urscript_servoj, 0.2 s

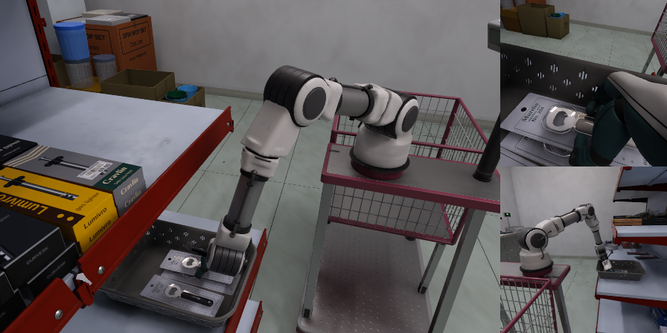R joints 33 66 -1 92 129 -56 17, 643 -538 20, 2 -47 -88, -100 -2 -1, 21, tips 16 22 107, 17 72 108, 6 43 74, -10 40 66. Camera 1274 -229 768, -82 -23 -52, -28 96 2
servoj([0.5837, 1.1531, -0.0109, 1.6098, 2.2481, -0.9721, 0.3043])
rq_move(200)
set_thumb([0.016, 0.022, 0.107])
set_index([0.017, 0.072, 0.108])
set_middle([0.006, 0.043, 0.074])
set_ring([-0.010, 0.040, 0.066])

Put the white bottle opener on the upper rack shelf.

servoj([0.5835, 1.1528, -0.0113, 1.6105, 2.2472, -0.9712, 0.3048])
rq_move(206)
set_thumb([0.017, 0.027, 0.107])
set_index([0.017, 0.069, 0.108])
set_middle([0.006, 0.044, 0.074])
